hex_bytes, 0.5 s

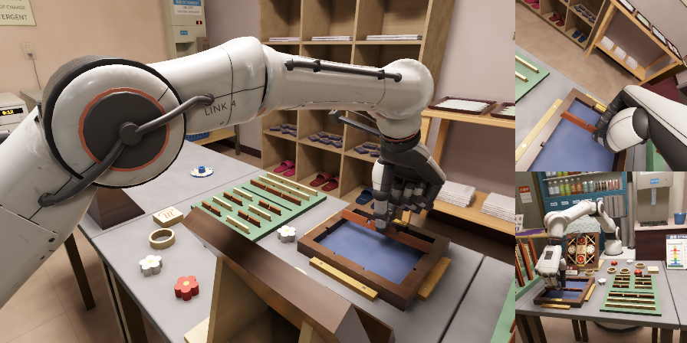R 262 362 547, -16 97 -16, 75 23 62, 0, tips 21 56 176, 23 78 178, 9 64 89, -14 60 80, -31 60 72. Base. Camera 416, -1 40 92, 100 2 0

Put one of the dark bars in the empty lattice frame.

7FE7D2835527835819FFF800800800800800800800800800800800800800800800800800800
